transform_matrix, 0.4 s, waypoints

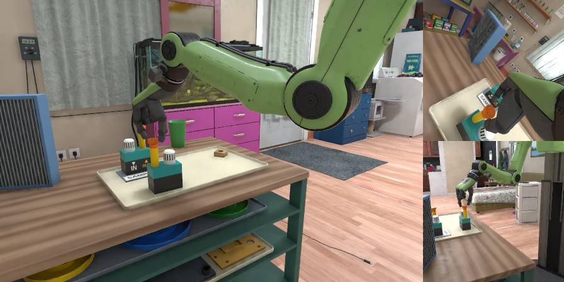R 581 -193 148, 5 -12 -99, 100 6 4, 25, tips 13 19 124, 16 73 126, 6 44 65, -10 42 58. Base. Camera 83 224 302, 58 -77 -26, -80 -60 -1
matrix: -0.052 0.998 0.047 0.581 0.992 0.057 -0.116 -0.193 -0.119 0.041 -0.992 0.148; gripper: 0.025; thumb: 0.013 0.019 0.124; index: 0.016 0.073 0.126; middle: 0.006 0.044 0.065; ring: -0.010 0.042 0.058
base: 0.000 0.000 0.000

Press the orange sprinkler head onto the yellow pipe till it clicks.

matrix: -0.052 0.998 0.044 0.538 0.991 0.056 -0.118 -0.195 -0.120 0.037 -0.992 0.193; gripper: 0.040; thumb: 0.015 0.009 0.125; index: 0.016 0.085 0.126; middle: 0.006 0.044 0.073; ring: -0.010 0.040 0.066
